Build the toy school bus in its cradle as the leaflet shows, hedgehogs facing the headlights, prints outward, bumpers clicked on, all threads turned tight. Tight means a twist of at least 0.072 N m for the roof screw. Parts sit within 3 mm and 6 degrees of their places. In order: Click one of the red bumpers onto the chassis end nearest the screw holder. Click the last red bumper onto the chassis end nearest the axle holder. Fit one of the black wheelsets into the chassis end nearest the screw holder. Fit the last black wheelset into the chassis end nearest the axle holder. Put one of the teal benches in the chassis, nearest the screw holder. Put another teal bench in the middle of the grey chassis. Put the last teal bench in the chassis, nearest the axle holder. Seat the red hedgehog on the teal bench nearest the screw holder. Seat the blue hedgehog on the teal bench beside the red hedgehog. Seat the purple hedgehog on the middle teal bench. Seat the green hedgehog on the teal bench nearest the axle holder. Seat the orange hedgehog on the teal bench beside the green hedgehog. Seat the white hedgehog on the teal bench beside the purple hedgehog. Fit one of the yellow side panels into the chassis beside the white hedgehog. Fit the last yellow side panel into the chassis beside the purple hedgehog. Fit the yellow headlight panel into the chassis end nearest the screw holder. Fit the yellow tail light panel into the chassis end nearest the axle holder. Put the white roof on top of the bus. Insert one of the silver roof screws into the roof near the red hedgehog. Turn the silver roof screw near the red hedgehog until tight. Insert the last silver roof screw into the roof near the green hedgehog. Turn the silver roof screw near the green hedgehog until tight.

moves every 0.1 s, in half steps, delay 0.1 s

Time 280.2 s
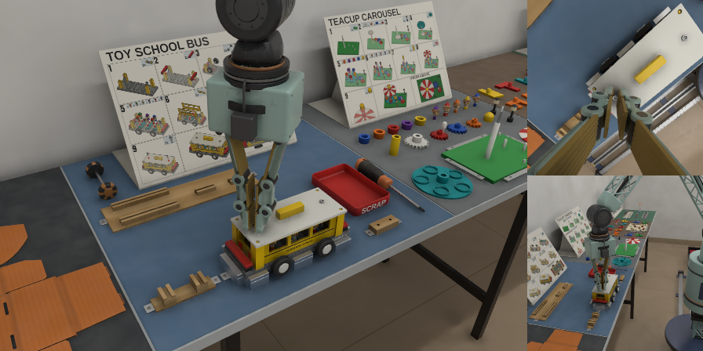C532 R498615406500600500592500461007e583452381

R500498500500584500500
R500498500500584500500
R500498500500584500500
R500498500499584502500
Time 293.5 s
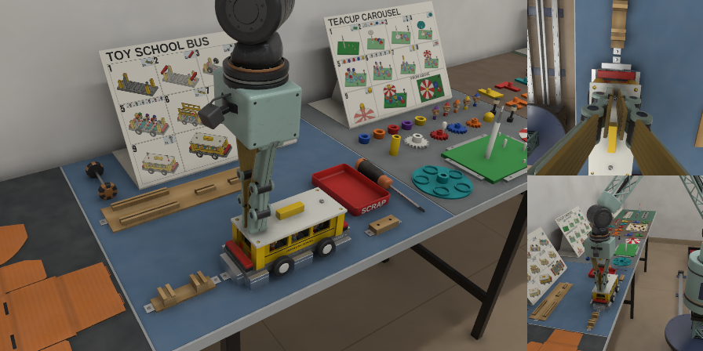C532 R498616405500600500461500592007e583453381

R502502501501584498500
R500502500501586498500
R500502500500586500500
R500502500500584500500
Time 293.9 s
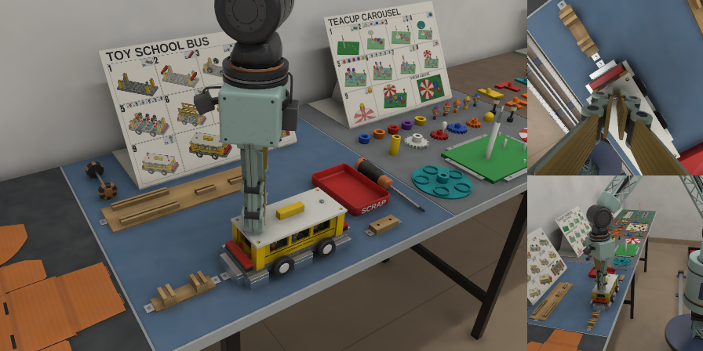C532 R498616406500600500523500597007e583453381

R500502500500584500500
R501502498500584500500
R501502498500584500500
R500502500498584499500
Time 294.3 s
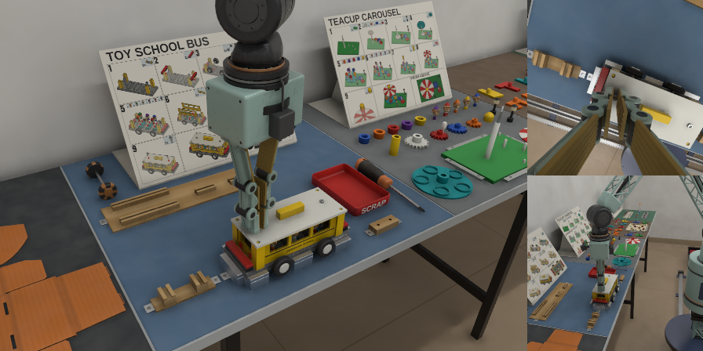C532 R498616406500600500576500565007e583453381

R500502500498584499500
R500502500500584500500
R501502498500584500500
R498502499498584499500
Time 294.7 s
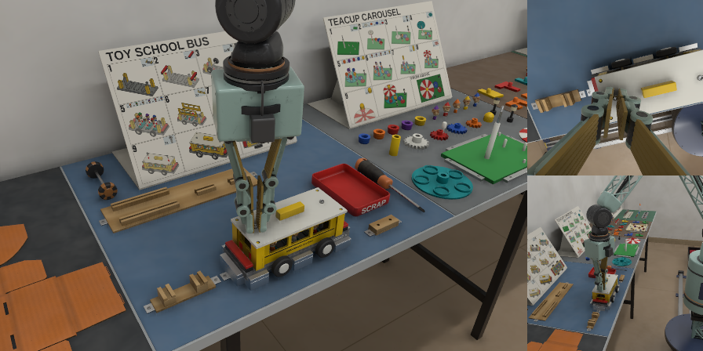C532 R498616406500600500600500509007e583453381

R498502499498584499500
R498502499498584499500
R500502500500584500500
R500502500500584500500
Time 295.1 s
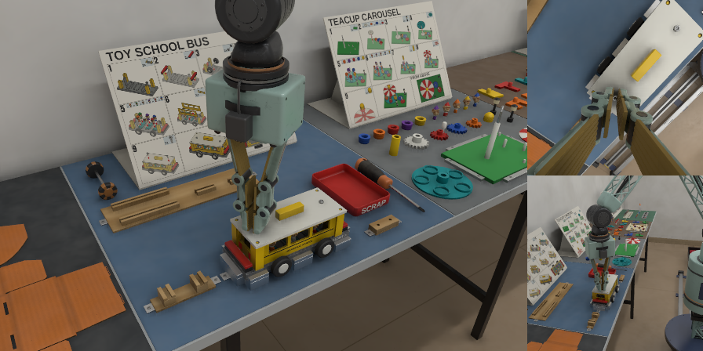C532 R498616406500600500586500449007e583453381

R500502500500586500500
R500502500500584500500
R500502500500584500500
R500502500500582500500
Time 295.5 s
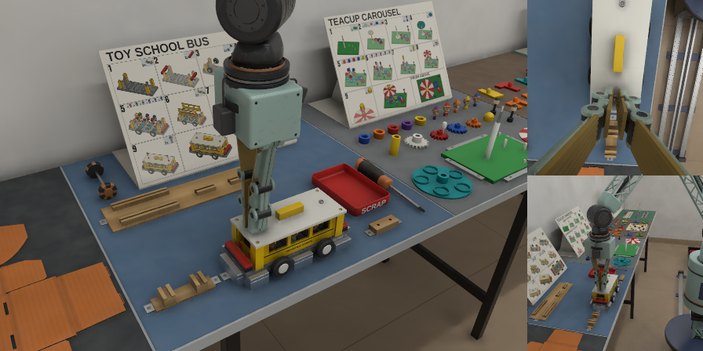C532 R498616405500600500540500408007e583453381

R500502500500570500500
R500502500499542502500
hold
hold
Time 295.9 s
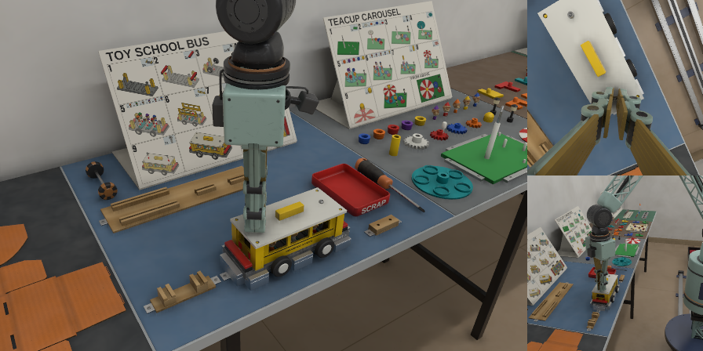C532 R498616405500600500492500400007e583452381

R499502502500498500510
R499502502500498500505
hold
R500502500
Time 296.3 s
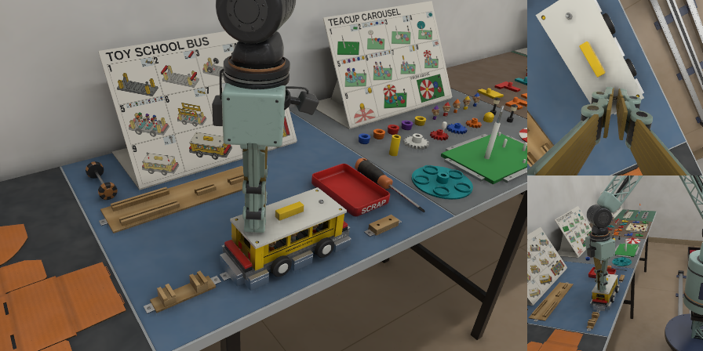C532 R498616405500600500492500400007e583453381

hold
R500502500500474500500
R500502500500440500500
R500502500500420500500
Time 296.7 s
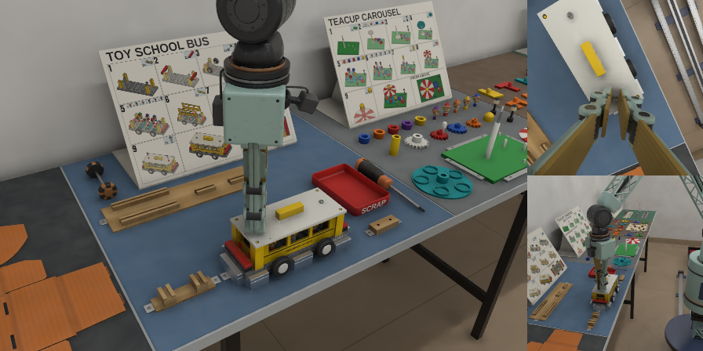C532 R498616405500600500498500400012e583452381

R500502500500414500500
R498502499500414500500
R498502499500416500500
R500502500500416500500
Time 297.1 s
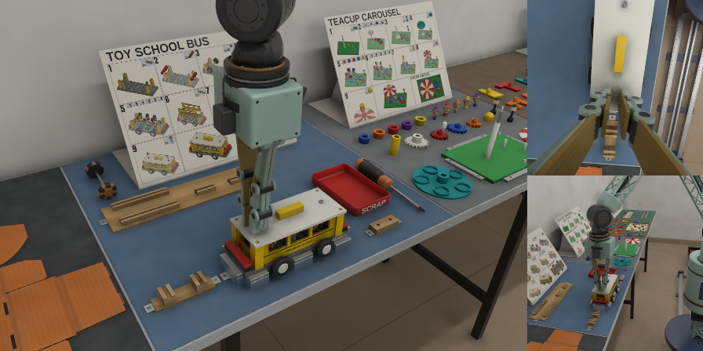C532 R498616406500600500555500417012e583453381

R500502500498416499500
R500502500498416499500
R498502499500416500500
R498502499500416500500
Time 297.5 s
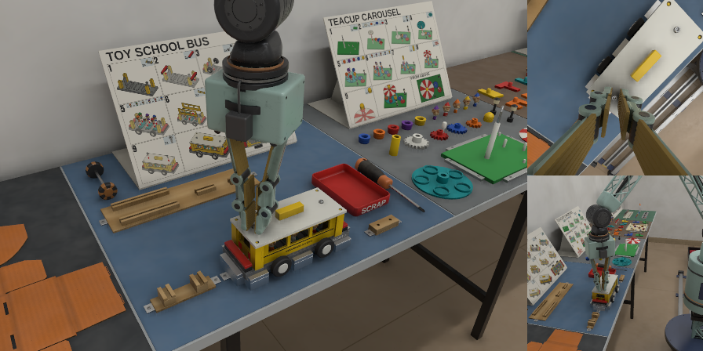C532 R498616406501600499593499464012e583453381

R498502499500416500500
R500502500500418500500
R501502498500418500500
R500502500500416500500
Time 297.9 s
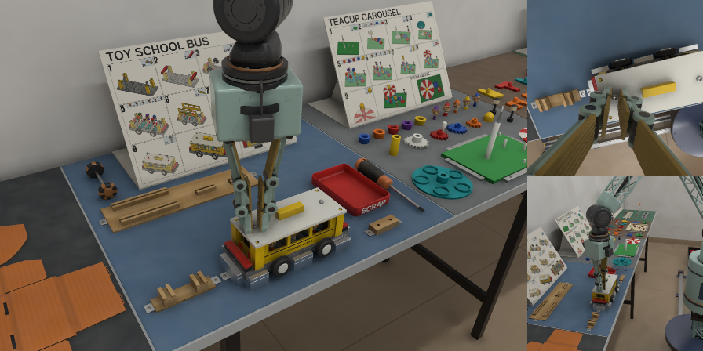C532 R498616405501600500597499525012e582453381

R502502501498416499500
R502502501498418499500
R500502500500416500500
R500500500500416500500
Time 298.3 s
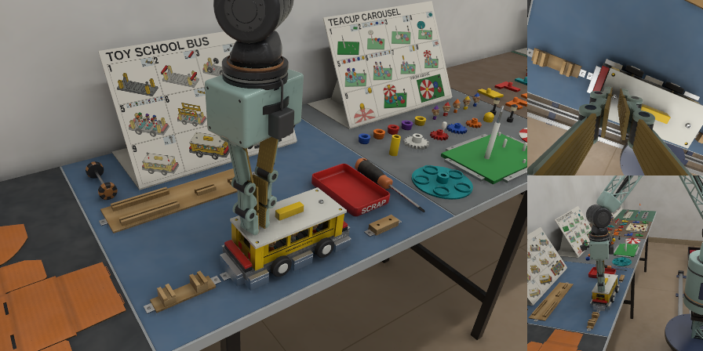C532 R498616406501600500564500577012e583453381

R500500500500416500500
R500500500500418500500
R500500500500416500500
R500500500500416500500
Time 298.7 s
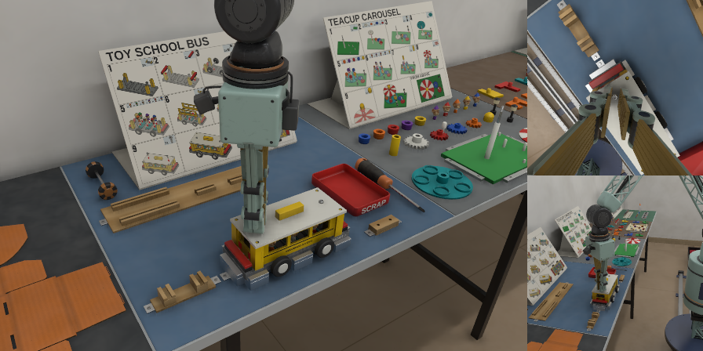C532 R498616405500600500507500600012e583453381

R500500500500418500500
R500500500500418500500
R500500500500416500500
R500500500500416500500
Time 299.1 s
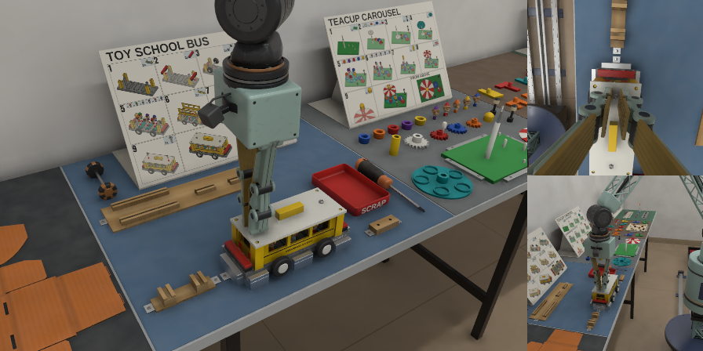C532 R498616405500600500448500586012e583453381

R500500500500426500500
R500502500500458500500
hold
hold
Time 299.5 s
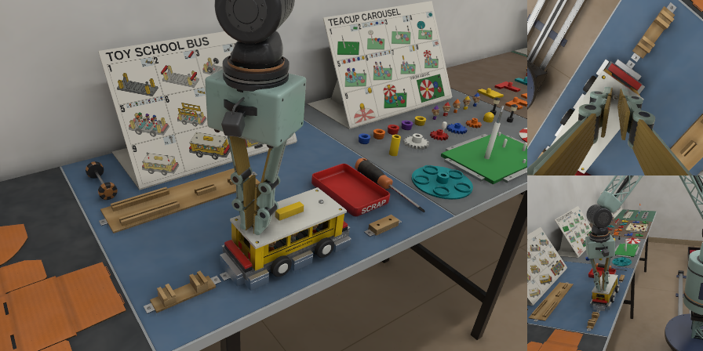C532 R498616406500600500414500550012e583453381

R500502500500502500494
R500502500500500500494
R500502500500500500494
hold
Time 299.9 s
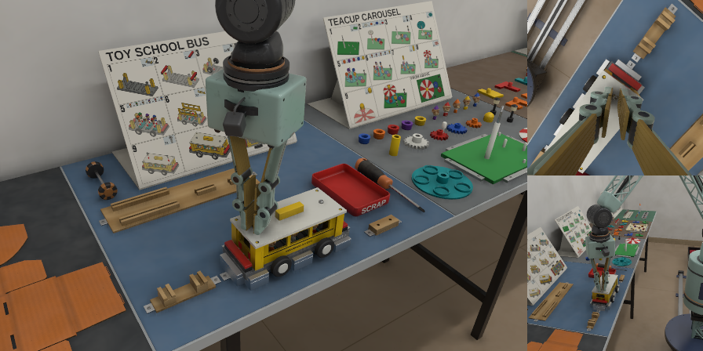C532 R498616406500600500413500550008e583453381

hold
hold
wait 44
R500502500500502500500
R500502500500524500500
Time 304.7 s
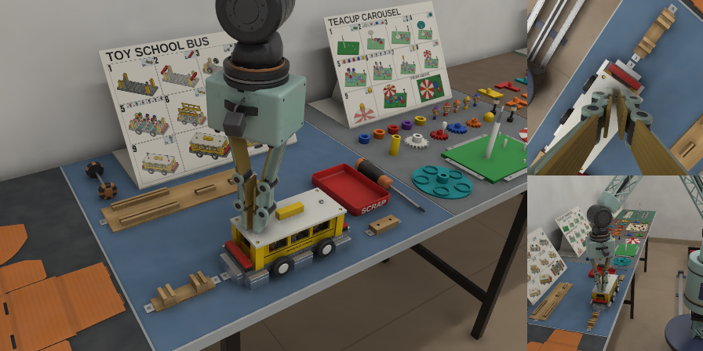C532 R498616406500600500414500550007e583452381

R500502500500558500500
R500502500500578500500
R500502500500584500500
R500502500500586500500
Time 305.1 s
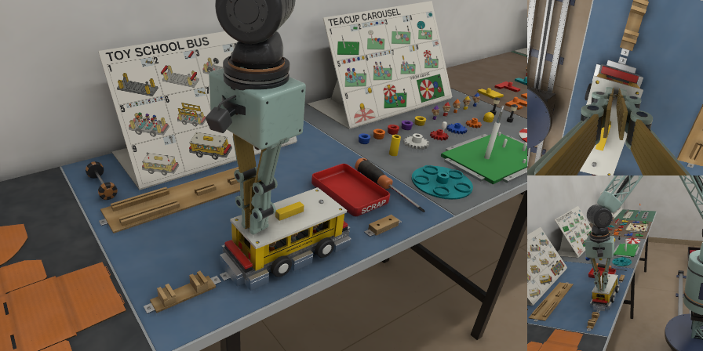C532 R498616405500600500442500581007e583452381

R500502500500586500500
R500502500500584500500
R500502500500584500500
R499502502500584500500
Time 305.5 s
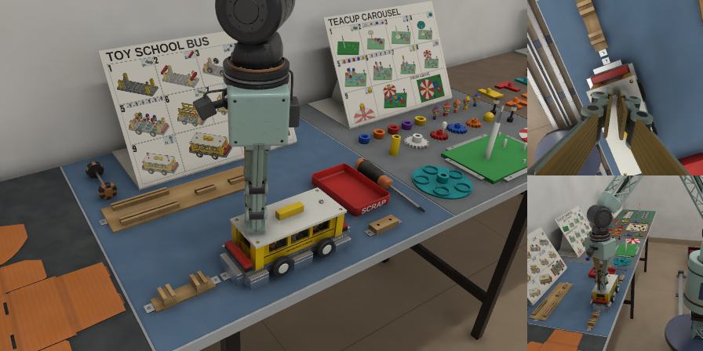C532 R498616405500600500500500600007e583453380

R499502502500584500500
R499502502500584500500
R500502500500584500500
R500502500500584500500
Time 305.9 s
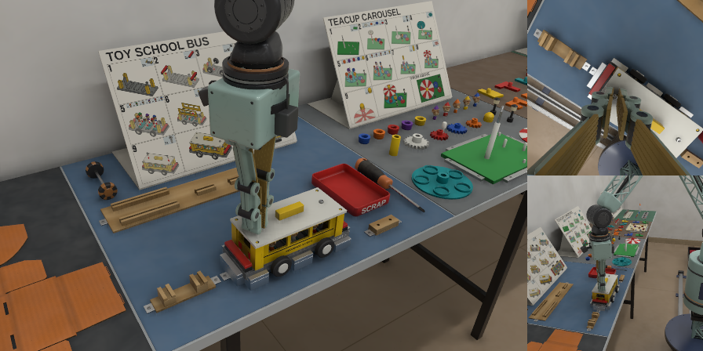C532 R498616405500600500558500581008e583453381

R500502500500584500500
R499502502500584500500
R501502503500584500500
R502502501500584500500
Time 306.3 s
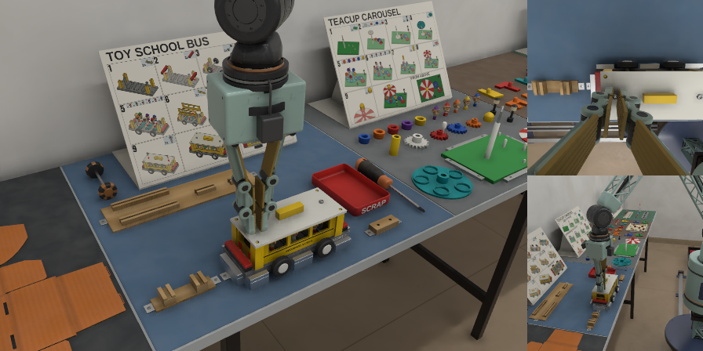C532 R498616405500600500595500532008e583453381

R502502501500586500500
R500502500500584500500
R500502500498584499500
R500502500498584499500
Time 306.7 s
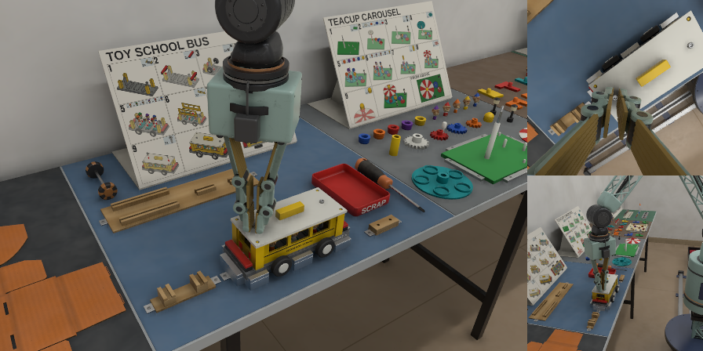C532 R498616406500600500596500471008e583453381

R500502500500584500500
R500502500500584500500
R501502498500584500500
R502502501500584500500
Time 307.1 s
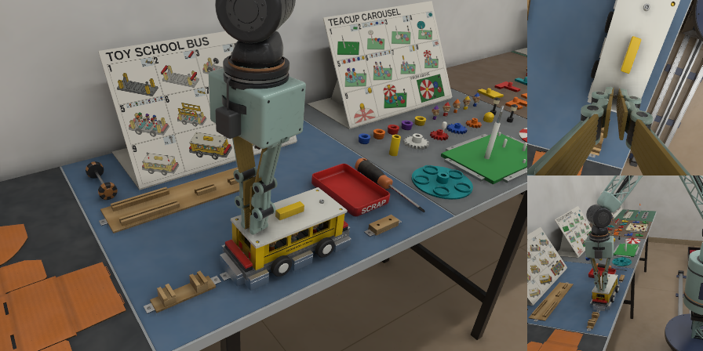C532 R498616406500600500561500420008e583453381

R501502498500582500500
R500502500500582500500
R500502500498574499500
R500502500498542499500
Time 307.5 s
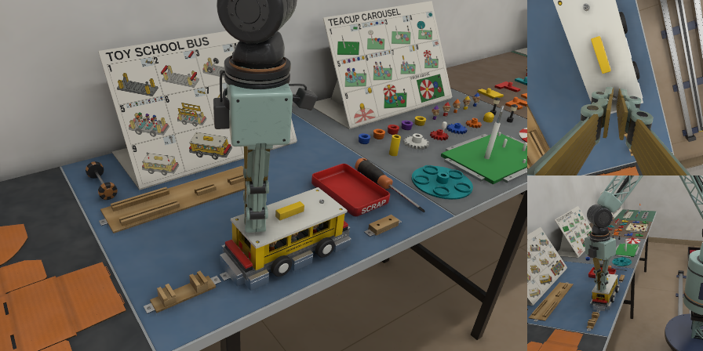C532 R498616406499600500504500400008e583452381

R500502500500514500500
hold
hold
R500502500500498500505
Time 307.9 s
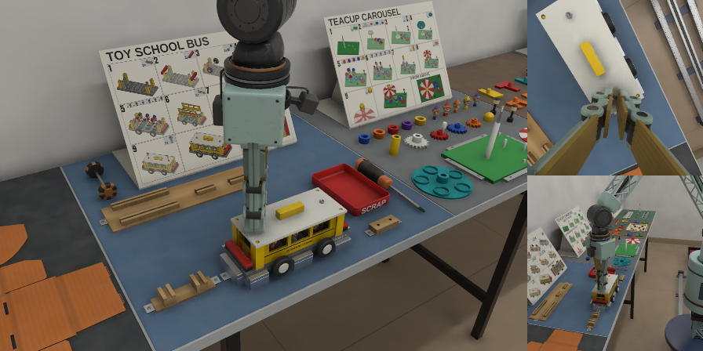C532 R498616406500600500492500400007e583452381

hold
hold
hold
R500502500500490500500
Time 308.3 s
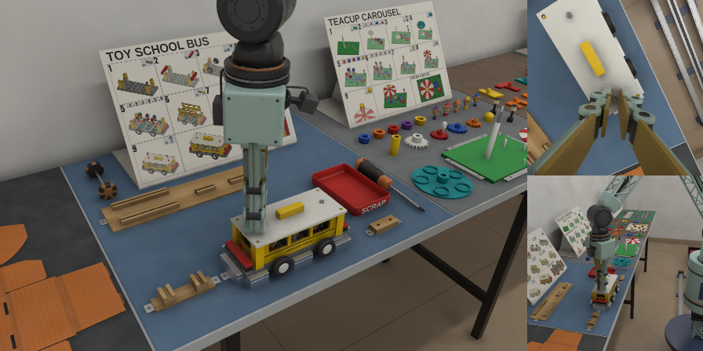C532 R498616406500600500492500400013e583452381

R500502500500460500500
R500502500500430500500
R498502499500418500500
R498502499500416500500
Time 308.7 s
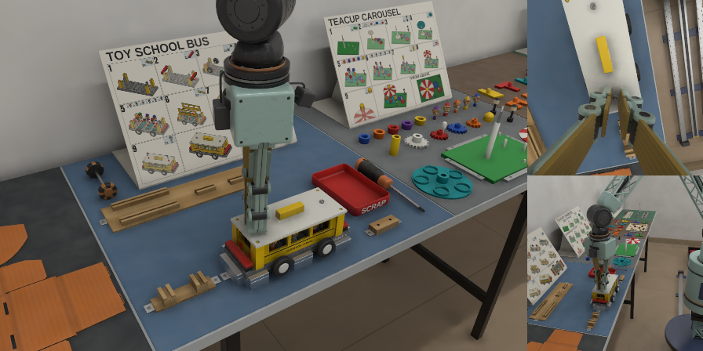C532 R499616406500600500526500403013e583452381

R498502499498418499500
R500502500498418499500
R500502500500418500500
R500502500499418502500
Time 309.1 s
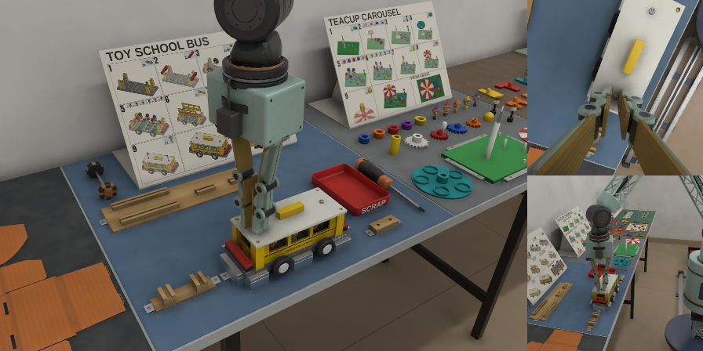C532 R498616406501600500577499436013e583453381

R500502500499418502500
R500502500500418500500
R499500497500418500500
R498500499500416500500
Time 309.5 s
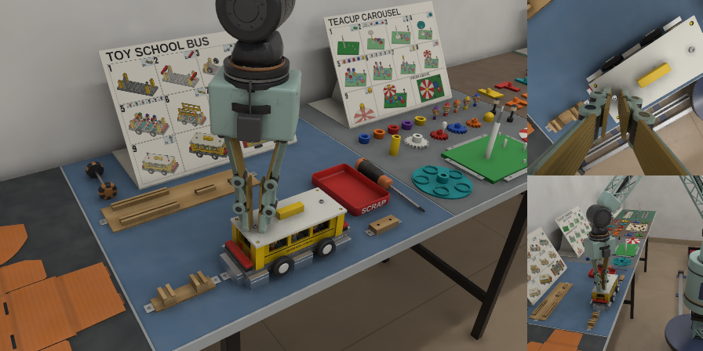C532 R498616406500600500600500491013e583453381

R500500500500416500500
R500500500500416500500
R500500500500430500500
R500502500500464500500
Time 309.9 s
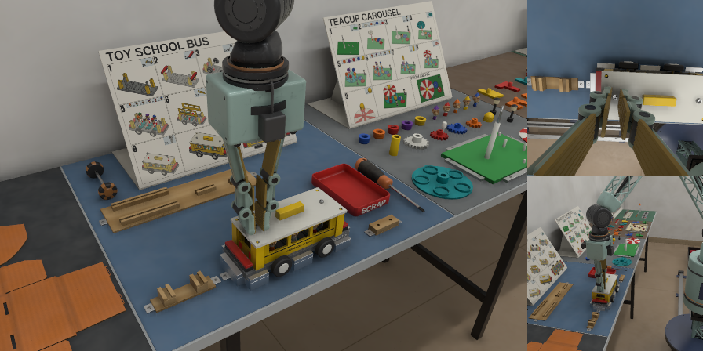C532 R498616405500600500586500550013e583453381

hold
hold
R500502500500502500487
hold
hold
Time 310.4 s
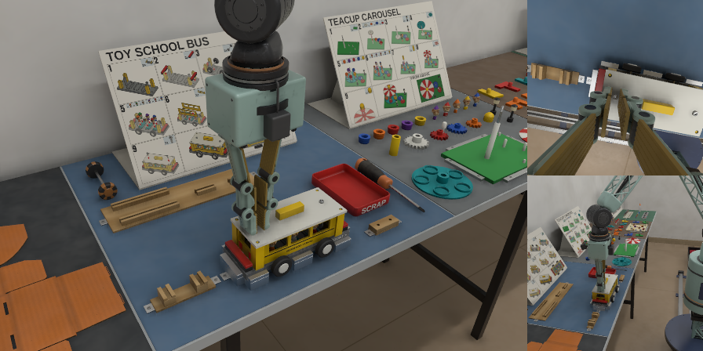C532 R498616405500600500581500558013e583453381

hold
hold
hold
R500502500500504500500
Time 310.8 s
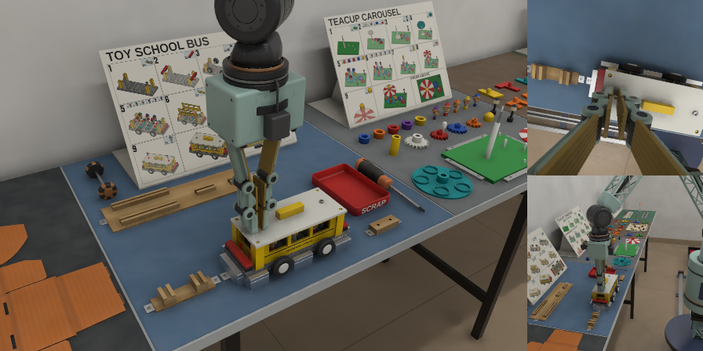C532 R498616405500600500581500558007e583453381

R500502500500532500500
R500502500500564500500
R500502500500582500500
R500502500500584500500
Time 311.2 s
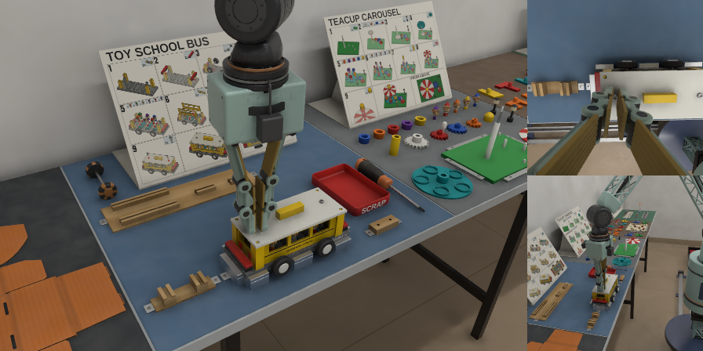C532 R498616405500600500595500531007e583453381

R500502500500584500500
R500502500500584500500
R500502500500582500500
R502502501500582500500
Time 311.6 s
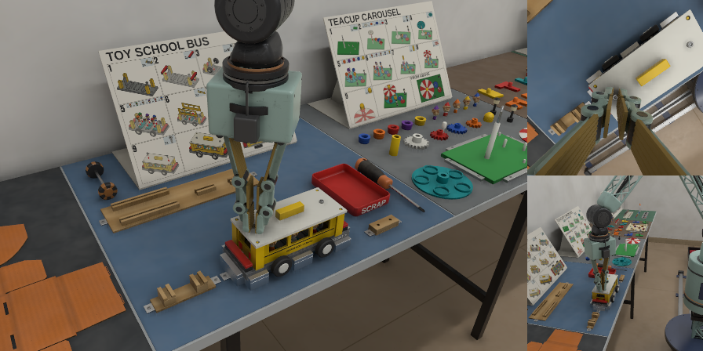C532 R498616405500600500596500471007e583453381

R502502501500582500500
R500502500500582500500
R500502500498582499500
R500502500500582500500
